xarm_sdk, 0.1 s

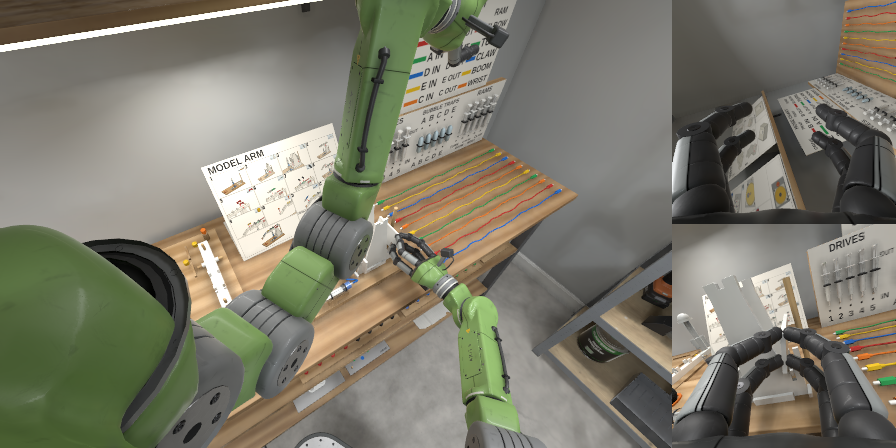R 625 130 129, 44 90 2, 87 -42 -27, 0, tips 19 -8 146, 18 7 146, -18 8 146, -18 -7 146. L 705 105 636, 93 -26 -25, -16 30 -94, 70, tips 19 43 145, 18 -43 145, -18 -43 145, -18 43 146. Base. Head 29 49. Camera 104 38 776, 58 32 -75, 48 -88 0
right.set_servo_cartesian([624.9, 129.5, 128.6, -86.5, -74.1, -29.4])
right.set_gripper_position(0)
right.move_thumb(18.5, -8.2, 145.8)
right.move_index(18.4, 6.5, 145.7)
right.move_middle(-18.4, 7.7, 145.7)
right.move_ring(-18.4, -7.1, 145.8)
left.set_servo_cartesian([704.8, 104.9, 635.5, -104.7, 13.8, -109.1])
left.set_gripper_position(470)
left.move_thumb(18.7, 42.6, 145.1)
left.move_index(18.4, -43.1, 145.2)
left.move_middle(-18.4, -42.9, 145.4)
left.move_ring(-18.4, 43.0, 145.5)
base.move(0.0, 0.0, 0.0)
head.move(28.7, 48.6)

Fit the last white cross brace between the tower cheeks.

right.set_servo_cartesian([625.4, 129.4, 125.6, -87.5, -74.0, -28.4])
right.move_thumb(18.5, 25.1, 122.6)
right.move_index(18.4, -36.5, 110.6)
right.move_middle(-18.4, -36.8, 108.9)
right.move_ring(-18.4, 36.9, 109.8)
left.set_servo_cartesian([704.7, 105.1, 635.6, -104.7, 13.9, -109.1])
left.set_gripper_position(468)
left.move_thumb(18.0, 43.1, 145.5)
left.move_index(18.4, -43.6, 145.5)
left.move_middle(-18.4, -43.2, 144.9)
left.move_ring(-18.4, 42.8, 145.5)
head.move(28.8, 48.6)
